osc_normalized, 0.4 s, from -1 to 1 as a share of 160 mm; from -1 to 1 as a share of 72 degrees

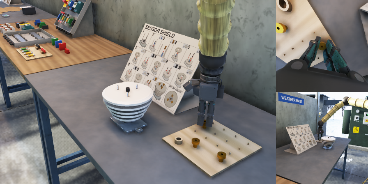R 715 -599 44, 0 0 -100, 98 21 0, 21. Camera -137 -812 555, 78 44 -43, 49 -87 0

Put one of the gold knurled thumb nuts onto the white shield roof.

[-0.069, 0.125, 0.260, 0.002, 0.000, 0.100, 0.79]
